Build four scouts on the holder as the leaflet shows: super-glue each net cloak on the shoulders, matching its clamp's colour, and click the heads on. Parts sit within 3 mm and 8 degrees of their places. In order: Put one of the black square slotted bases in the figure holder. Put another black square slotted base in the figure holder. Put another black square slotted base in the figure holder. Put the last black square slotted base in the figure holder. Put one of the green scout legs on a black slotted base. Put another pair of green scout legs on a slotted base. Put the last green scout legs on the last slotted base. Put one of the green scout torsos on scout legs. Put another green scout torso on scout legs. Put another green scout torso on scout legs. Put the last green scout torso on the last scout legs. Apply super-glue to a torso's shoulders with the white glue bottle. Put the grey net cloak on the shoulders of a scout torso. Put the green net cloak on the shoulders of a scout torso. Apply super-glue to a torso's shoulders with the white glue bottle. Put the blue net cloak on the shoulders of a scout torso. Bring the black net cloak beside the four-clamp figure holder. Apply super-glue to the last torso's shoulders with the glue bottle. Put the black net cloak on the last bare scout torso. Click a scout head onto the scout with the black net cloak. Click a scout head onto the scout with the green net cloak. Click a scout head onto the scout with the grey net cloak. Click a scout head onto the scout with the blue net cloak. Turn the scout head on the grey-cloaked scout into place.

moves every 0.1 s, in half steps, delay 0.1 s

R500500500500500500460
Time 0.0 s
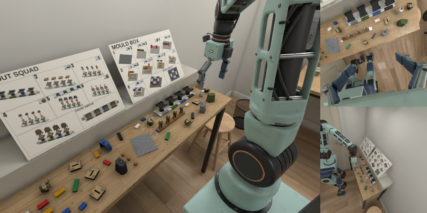C538 R554595407501600500576499565138e548494325

R490504490500502500460
R474512477500502500460
R448522459500510500460
R427530440500520500460
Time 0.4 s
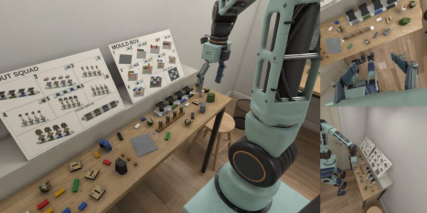C538 R550597404501600500577499563111e549494323

R414536428500526500460
R409540424500530500465
R409540424500532500500
R406540422499534502500
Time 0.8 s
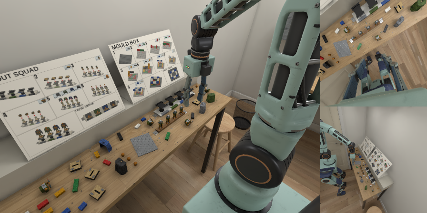C538 R531605389501600501589498546055e551492316

R406540422499534502500
R407540423499532502500
R407540420499532502500
R408540422499532502500
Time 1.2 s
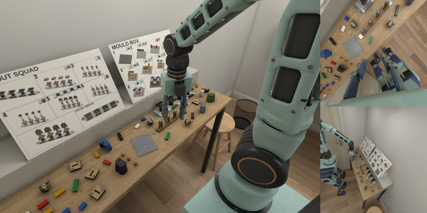C538 R513613374501600501596498526054e550492313

R407540423498534503500
R407540423498534503500
R409540424499532502500
R406542425499532502500
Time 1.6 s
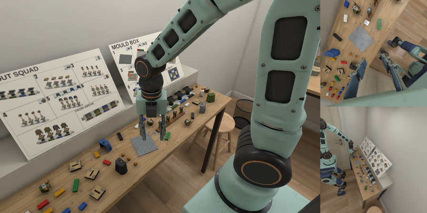C538 R490623355501600501600499499054e541493314

R406542425498532503500
R406542422498534503500
R407542423499532502500
R406544422499532502500e417532476
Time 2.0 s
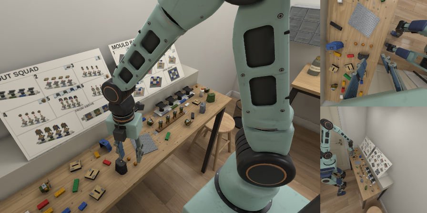C538 R470632339501600500597499475054e526497315

R406546425499532502500
R411546428500530503500
R425542440500522503500
R445536457
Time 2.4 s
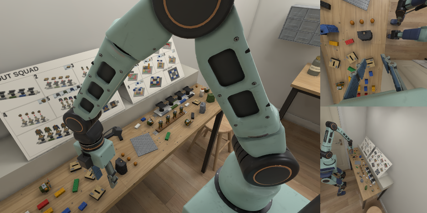C538 R450642323501600501589499454054e508505309

R470524477498504503500
R489510492
hold
hold
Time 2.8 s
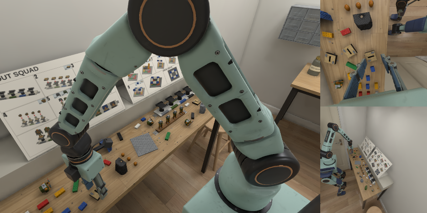C538 R445646318500600500587500451054e501510306

R499500502500500500500
R497504505500498500500
R496508509500496500500
R495512511500496500500
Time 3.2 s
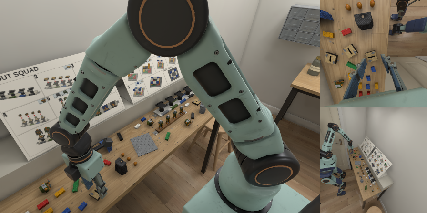C538 R444646319500600500587500452054e501510306

R494516508500496500500
R497522505
R500524503
R499516502
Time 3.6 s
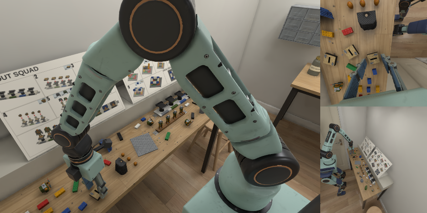C538 R443651321500600500589500454054e498512308

R500508500
hold
hold
R500500500500500500477
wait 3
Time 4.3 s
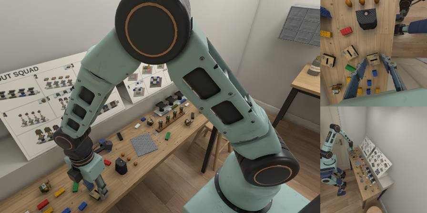C538 R443652321500600500589500454054e496514308

hold
hold
hold
hold
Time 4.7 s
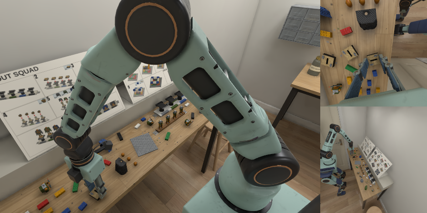C538 R443652321500600500589500454039e496514308

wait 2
R500490500
R502480501
R506462509500498500500
R514448525500492500500
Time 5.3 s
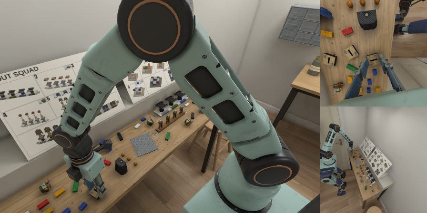C538 R443651321500600500589500454039e498512308

R530442558500482500500
R548448589500474500500
R558460606500470500500
R560474613500468500500
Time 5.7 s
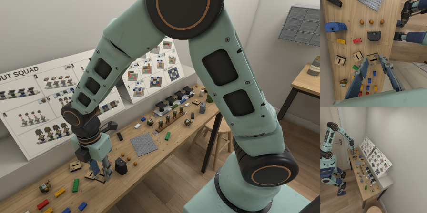C538 R450639332499600500594501465039e508505313

R564486615501466498500
R564492618501466498500
R564496618501466498500
R562496614501466498500
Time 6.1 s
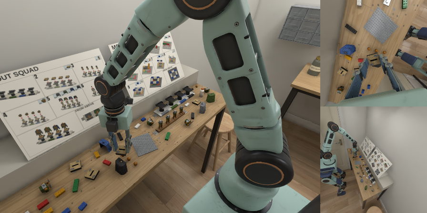C538 R464635357500600500599500489039e516503324

R562496614502466501500
R562496614502466501500
R564496615503466500500
R563496617503466500500
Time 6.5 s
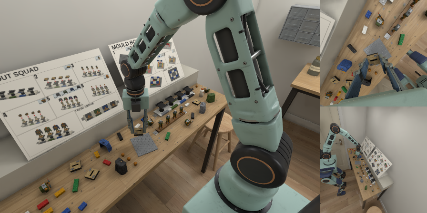C538 R478634382500600499599501514039e521504335

R563496617502466501500
R562496614500466500500
R565496616503466500500
R564496615503466500500
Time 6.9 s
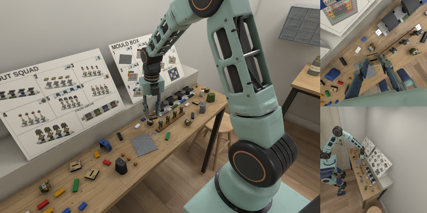C538 R490633403500600499593501536039e526508348

R562496614502468501500
R562498614502468501500
R562502611502468501500
R558504606503472500500
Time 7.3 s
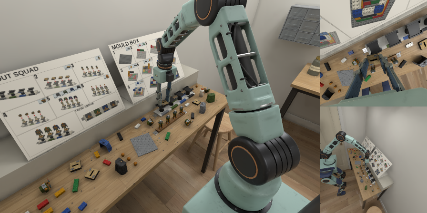C538 R504632429500600499581501558039e533516363

R547512584503484500500
R532516556503492500500
R513510526
hold
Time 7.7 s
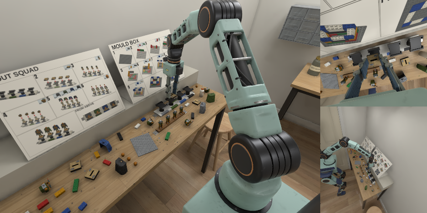C538 R516635450500600499570501572039e537526374

hold
hold
R496510502
R493518503
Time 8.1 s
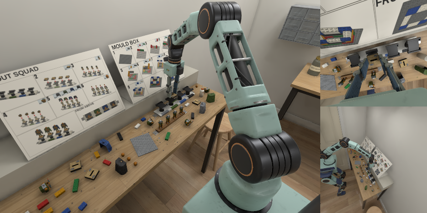C538 R517635451500600500570500572039e537527374

R493520503
R497516500
R500514500
R500512500
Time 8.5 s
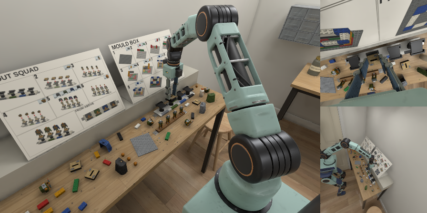C538 R516639451500600500570500572039e536529376

R500510500
R500508500
hold
hold
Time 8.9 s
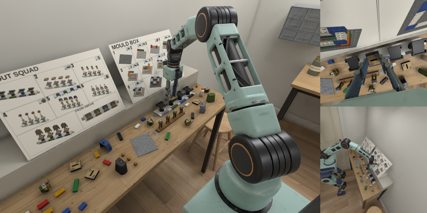C538 R516640451501600500570500572039e536529376

R500504500499500502510
R500504500499500502508
hold
hold
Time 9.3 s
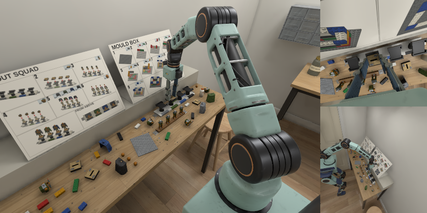C538 R516640451500600500570500572039e536530377

hold
hold
hold
hold
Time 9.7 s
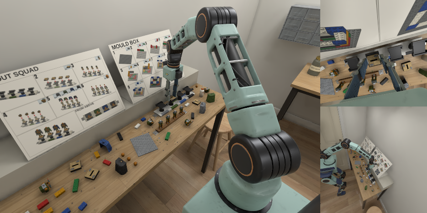C538 R516641451500600500570500572047e536530377

hold
hold
R500488500
R496476495500500500506
R479474478
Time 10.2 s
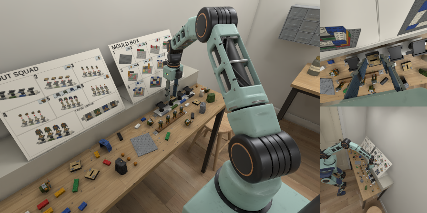C538 R516640451500600500570500572048e536529376

R458480456500502500500
R436488434500506500500
R422492416500508500500
R413496408500508500500
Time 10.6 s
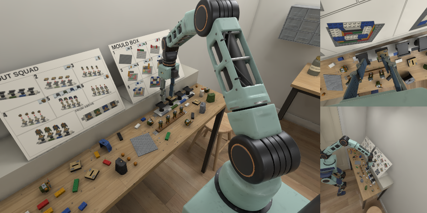C538 R507636443500600500571500570054e533523370

R413498408498508499500
R413500408498510499500
R415502409498510499500
R413502408500508500500
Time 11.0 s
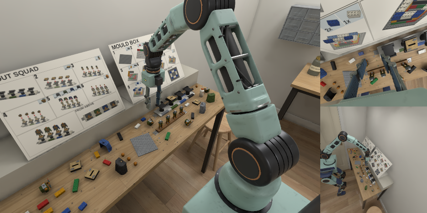C538 R489635423500600500576500565054e525516359

R413502408500508500500
R415502409497510500500
R415502409497510500500
R413502408498508499500
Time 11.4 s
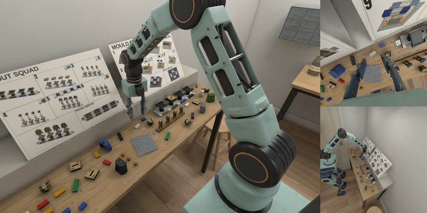C538 R472636406500600501579499561054e516514350

R413502408500508500500
R415502409499508502500
R413502408499508502500
R413502408500510500500
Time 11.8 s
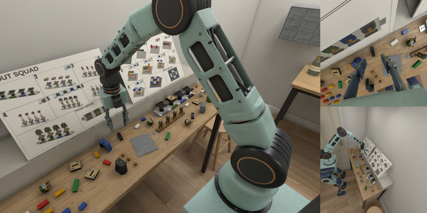C538 R451636383500600500584500555054e507514341

R415504409500510500500
R416506410499508502500
R415512409499508502500
R417520413500508500500
